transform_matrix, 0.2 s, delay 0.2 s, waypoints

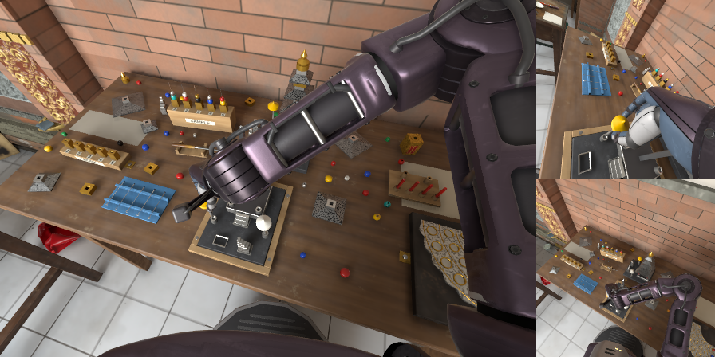R 334 153 918, -11 13 -99, 77 64 0, 15, tips 13 20 104, 13 58 105, 6 37 54, -8 35 48, -18 35 44. Base. Head 7 56. Camera 122 7 1323, 56 6 -83, 11 -99 0
matrix: -0.631 0.768 -0.111 0.334 0.757 0.640 0.129 0.153 0.170 -0.003 -0.985 0.918; gripper: 0.015; thumb: 0.013 0.020 0.104; index: 0.013 0.058 0.105; middle: 0.006 0.037 0.054; ring: -0.008 0.035 0.048; little: -0.018 0.035 0.044
base: 0.000 0.000 0.000
head: 0.114 0.974

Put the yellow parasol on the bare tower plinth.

matrix: -0.629 0.768 -0.123 0.334 0.759 0.640 0.115 0.153 0.167 -0.021 -0.986 0.916; gripper: 0.001; thumb: 0.013 0.027 0.103; index: 0.014 0.051 0.104; little: -0.018 0.034 0.044
base: 0.000 0.001 0.001
head: 0.112 0.974
